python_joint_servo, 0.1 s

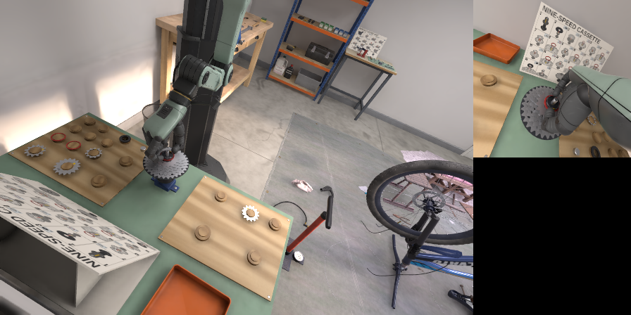R joints 41 -3 120 -7 -79 24, 440 -313 133, 14 5 -99, 44 -90 2, 19, tips 22 29 129, 23 82 130, 8 53 81, -13 49 73. Torso joints 755. Base. Camera 900 -448 637, -55 48 -68, 43 87 26
arm.servo_j([0.717, -0.050, 2.089, -0.130, -1.372, 0.427])
arm.gripper.move(0.019)
arm.move_thumb(0.022, 0.029, 0.129)
arm.move_index(0.023, 0.082, 0.130)
arm.move_middle(0.008, 0.053, 0.081)
arm.move_ring(-0.013, 0.049, 0.073)
torso.move(0.755)
base.move(0.000, 0.000, 0.000)

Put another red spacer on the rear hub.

arm.servo_j([0.716, -0.054, 2.080, -0.131, -1.360, 0.430])
arm.gripper.move(0.016)
arm.move_thumb(0.022, 0.031, 0.128)
arm.move_index(0.023, 0.080, 0.130)
